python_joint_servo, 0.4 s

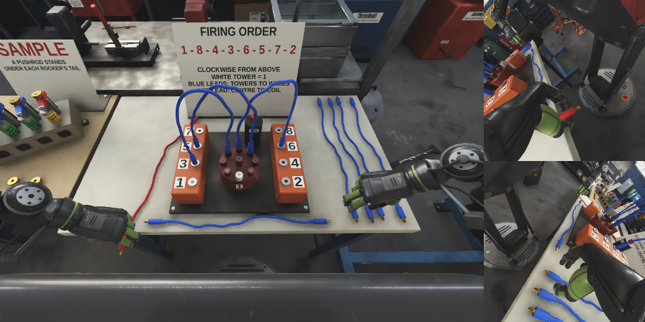R joints 60 92 -86 119 -63 54 99, 278 -320 911, 1 -1 -100, 0 100 -1, 40, tips 15 19 124, 24 74 125, 6 74 125, -10 40 66, -21 39 59. L joints -18 103 -31 124 129 -35 -100, 199 311 869, -4 0 -100, 8 100 -1, 22, tips 15 -27 124, 24 -64 125, 6 -65 125, -10 -40 66, -21 -39 60. Torso joints 473. Base. Head 0 57. Camera 90 0 1429, 54 0 -84, 0 -100 0
right.servo_j([1.039, 1.603, -1.499, 2.068, -1.092, 0.937, 1.723])
right.gripper.move(0.040)
right.move_thumb(0.015, 0.019, 0.124)
right.move_index(0.024, 0.074, 0.125)
right.move_middle(0.006, 0.074, 0.125)
right.move_ring(-0.010, 0.040, 0.066)
right.move_little(-0.021, 0.039, 0.059)
left.servo_j([-0.315, 1.790, -0.544, 2.169, 2.244, -0.619, -1.745])
left.gripper.move(0.022)
left.move_thumb(0.015, -0.027, 0.124)
left.move_index(0.024, -0.064, 0.125)
left.move_middle(0.006, -0.065, 0.125)
left.move_ring(-0.010, -0.040, 0.066)
left.move_little(-0.021, -0.039, 0.060)
torso.move(0.473)
base.move(0.000, 0.000, 0.000)
head.move(0.000, 0.999)

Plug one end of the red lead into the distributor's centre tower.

right.move_index(0.024, 0.075, 0.125)
left.servo_j([-0.335, 1.779, -0.509, 2.158, 2.227, -0.656, -1.742])
left.gripper.move(0.011)
left.move_thumb(0.015, -0.033, 0.124)
left.move_index(0.024, -0.056, 0.125)
left.move_middle(0.006, -0.057, 0.125)
left.move_ring(-0.010, -0.041, 0.066)
